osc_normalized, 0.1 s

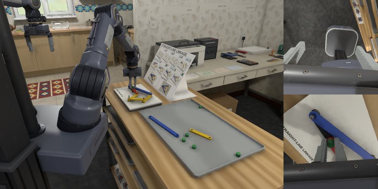R 569 -258 62, 0 1 -100, 12 -99 -1, 15. L 402 192 326, 0 0 -100, 0 -100 0, 110. Base. Camera -544 -484 536, 89 14 -42, 14 -99 -2

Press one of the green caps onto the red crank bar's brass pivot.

[0.000, 0.000, 0.000, 0.000, 0.000, 0.000, 0.99, -0.002, -0.001, 0.001, 0.000, 0.000, 0.000, -1.00, 0.000, 0.000, 0.000]
